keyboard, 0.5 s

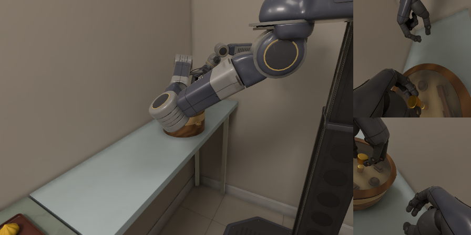R 116 295 1086, 0 100 0, -99 0 14, 19, tips 15 30 124, 24 64 125, 6 63 125, -10 40 66, -21 39 60. L 18 315 916, -2 100 0, 12 0 -99, 18, tips 14 -27 124, 23 -59 125, 5 -61 125, -10 -43 56, -22 -42 51. Base. Camera 448, -2 39 92, 100 5 0

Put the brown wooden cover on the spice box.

L> f11 x15
